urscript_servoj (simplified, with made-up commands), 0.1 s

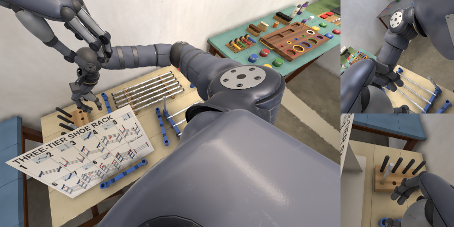R joints 62 33 -66 101 69 -69 22, 510 -36 218, -24 8 -97, 72 69 -12, 32, tips 15 23 124, 24 70 125, 7 70 125, -10 40 66, -21 39 60. L joints 94 3 -60 82 131 -92 -45, 345 -105 512, -16 -7 -98, 74 65 -17, 32, tips 15 -23 124, 23 -70 125, 6 -70 126, -10 -40 66, -21 -39 59. Torso joints 692. Base. Head -50 63. Camera 91 -49 683, 29 -35 -89, -77 -64 0
right: servoj([1.0749, 0.5797, -1.1529, 1.7648, 1.2080, -1.2047, 0.3781])
right: rq_move(170)
right: set_thumb([0.015, 0.023, 0.124])
right: set_index([0.024, 0.070, 0.125])
right: set_middle([0.007, 0.070, 0.125])
right: set_ring([-0.010, 0.040, 0.066])
right: set_little([-0.021, 0.039, 0.060])
left: servoj([1.6478, 0.0578, -1.0493, 1.4373, 2.2794, -1.6136, -0.7890])
left: rq_move(169)
left: set_thumb([0.015, -0.023, 0.124])
left: set_index([0.023, -0.070, 0.125])
left: set_middle([0.006, -0.070, 0.126])
left: set_ring([-0.010, -0.040, 0.066])
left: set_little([-0.021, -0.039, 0.059])
set_torso([0.692])
set_base([0.000, 0.000, 0.0000])
set_head([-0.8711, 1.1001])

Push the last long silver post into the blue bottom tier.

right: servoj([1.0755, 0.4487, -1.1579, 1.6265, 1.2143, -1.0828, 0.1271])
right: rq_move(171)
right: set_thumb([0.015, 0.024, 0.125])
left: rq_move(168)
set_base([0.000, 0.000, 0.0005])
